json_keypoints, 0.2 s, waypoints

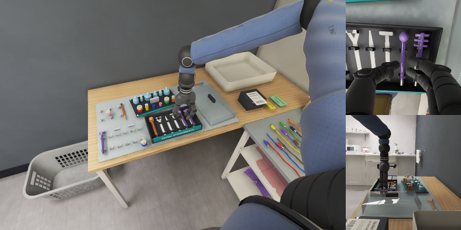R 701 -338 62, 0 0 -100, -6 -100 0, 15, tips 0 -19 177, 15 18 178, -15 18 178. Camera 131 -38 753, 63 -26 -73, -38 -93 0
{"arm": {"points": [701.2, -338.5, 182.0, 702.2, -320.9, 62.1, 700.0, -355.5, 62.0], "thumb": [0.0, -19.3, 176.5], "index": [15.2, 18.1, 178.4], "middle": [-15.2, 17.5, 178.3]}}

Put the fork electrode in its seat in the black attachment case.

{"arm": {"points": [716.3, -349.4, 214.9, 718.4, -332.3, 94.9, 713.4, -366.8, 94.9], "thumb": [0.0, -19.4, 176.5], "index": [15.2, 17.6, 178.4], "middle": [-15.2, 16.9, 178.1]}}
